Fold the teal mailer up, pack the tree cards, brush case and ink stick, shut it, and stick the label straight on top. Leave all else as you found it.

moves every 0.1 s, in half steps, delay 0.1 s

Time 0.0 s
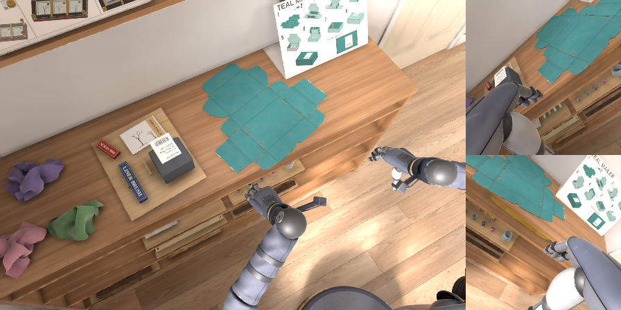C564 R618760365500600500455500589096t515488623i521606624m504606625r487607622l472604602e703746343 L523753333500600500545500411096t515512623i521394624m504394625r487393622l472396602e495740250

hold
R500498500 L500498500
R500492500e500492500 L500492500e500492500
R500484500e500484500 L500484500e500484500
R500476500e500476500 L502476499e500476500
R502468499e500468500 L502468499e500468500
R500460500e500460500 L500460500e500460500
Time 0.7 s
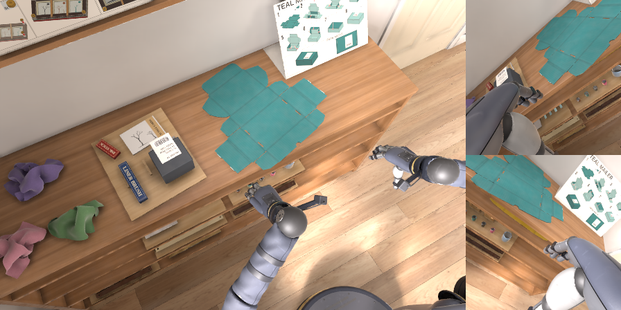C564 R618756365500600500455500589096t515488623i521606624m504606625r487607622l472604602e703741343 L523749333500600500545500411096t515512623i521394624m504394625r487393622l472396602e495735250

R500454500e500456500 L500454500e500456500
R500450500e497454500 L500450500e501454502
R500448500e497454500 L500448500e501454502
R499452498e498456501 L500452500e501456502
R500456497e500458500 L500458500e500458500
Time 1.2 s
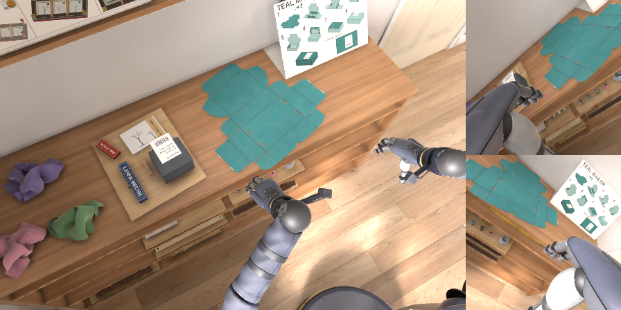C564 R618743365500600500455500589096t515488623i521606624m504606625r487607622l472604602e702728343 L523736333500600500545500411096t515512623i521394624m504394625r487393622l472396602e496723250

R502460499e502458499 L500460500e500458500
R500458500e502458499 L500458500e499458498
R500460500e500458500 L502460499e499458498
R500458500e500458500 L500460497e499458498
R500456500e500458500 L499456498e500458500
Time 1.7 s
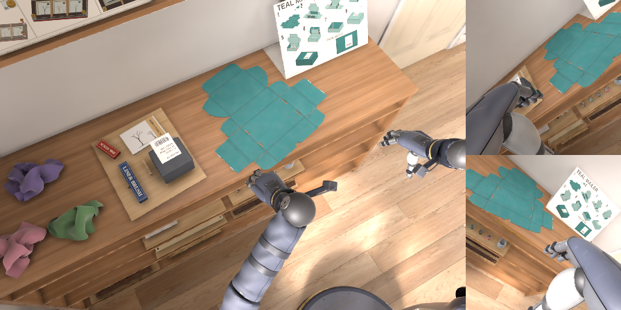C564 R618732365500600500455500589096t515488623i521606624m504606625r487607622l472604602e702717343 L523724333500600500545500411096t515512623i521394624m504394625r487393622l472396602e496712250

R500458500e500458500 L500456500e501458502
R500460500e500460500 L500460500e500460500
R500462500e500460500 L500462500e500460500
R500458500e500458500 L500458500e500460500
R500458500e500458500 L500458500e500458500
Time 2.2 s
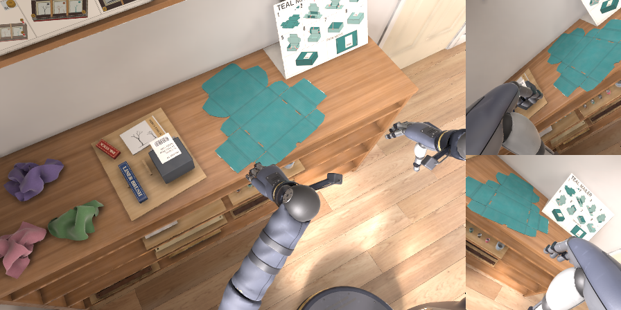C564 R618721365500600500455500589096t515488623i521606624m504606625r487607622l472604602e702706343 L523713333500600500545500411096t515512623i521394624m504394625r487393622l472396602e496701250

R502458499e500460500 L500460500e500460500
R502462499e500462500 L500462500e500462500
R500462500e500462500 L500462500e500462500
R500462500e500462500 L500462500e500462500
R499462498e500462500 L500462500e500462500
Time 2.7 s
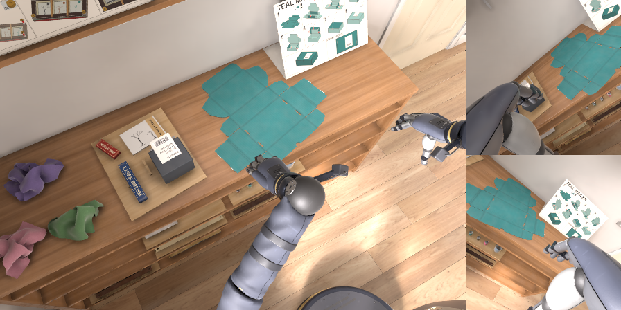C564 R618710365500600500455500589096t515488623i521606624m504606625r487607622l472604602e702695343 L523702333500600500545500411096t515512623i521394624m504394625r487393622l472396602e496690250

R499460498e500460500 L500460500e500460500
R500458500e500458500 L502458499e500458500
R500458500e500458500 L502458499e500458500
R500460500e500460500 L500460500e500460500
R500462500e500462500 L500462500e500462500
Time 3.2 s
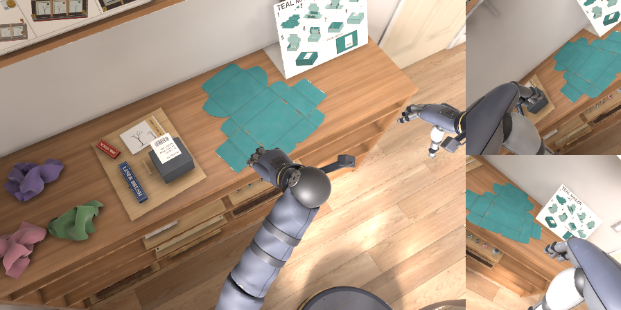C564 R618699365500600500455500589096t515488623i521606624m504606625r487607622l472604602e702684343 L523691333500600500545500411096t515512623i521394624m504394625r487393622l472396602e496679250

R500460500e500462500 L500460500e500462500
R500460500e500462500 L500460500e500462500
R500462500e500462500 L500462500e500462500
R502464499e500462500 L500464500e499462498
R502462499e500462500 L499462498e499462498
